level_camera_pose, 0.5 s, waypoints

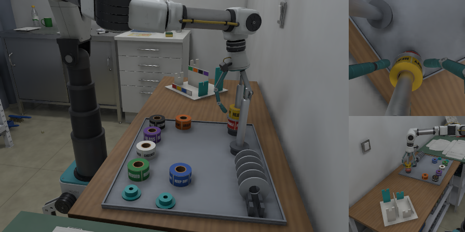R 222 365 844, 13 99 -2, -35 7 93, 70, tips 0 -41 199, 36 21 200, -35 21 199. Base. Camera 466, 0 42 91, 100 -1 0
R556591461513599498465507593070t500500500i500500500m500500500 B500500500

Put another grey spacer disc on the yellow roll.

R543567460514599498466507594053t500510500i491495500m509495500
